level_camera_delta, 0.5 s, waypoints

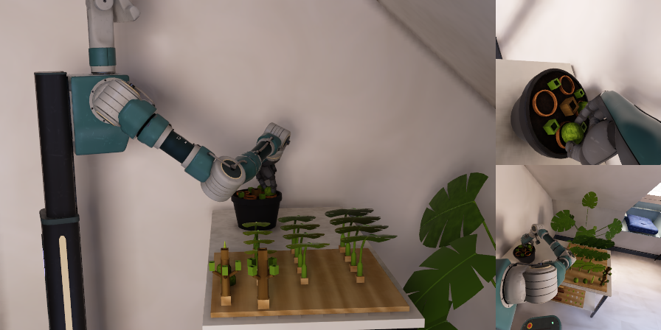R 61 460 2016, 25 95 18, -56 -1 83, 17, tips 15 24 124, 16 67 125, 6 45 63, -10 42 56, -22 42 51. Base. Camera 594, 0 19 98, 100 2 0

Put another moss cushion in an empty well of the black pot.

R500508500500500500485t501506499i501494499m500500500r500499501l501500500 B500500500
